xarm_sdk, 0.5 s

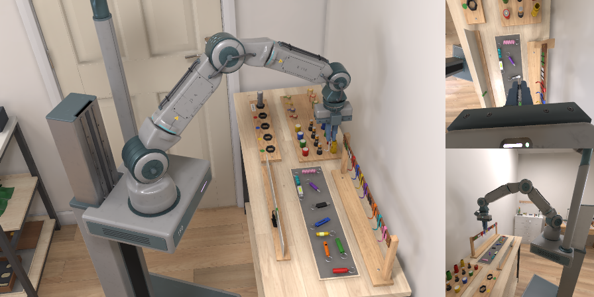R 546 350 248, -1 0 -100, 92 39 -1, 6. Base. Camera 685 -926 1218, -30 73 -62, 94 32 -7
arm.set_servo_cartesian([546.3, 350.1, 247.7, -179.6, 0.0, 112.8])
arm.set_gripper_position(48)
base.move(0.0, 0.0, 0.0)

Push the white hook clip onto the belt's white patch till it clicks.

arm.set_servo_cartesian([565.5, 355.0, 252.5, -179.8, 0.0, 112.5])
arm.set_gripper_position(49)
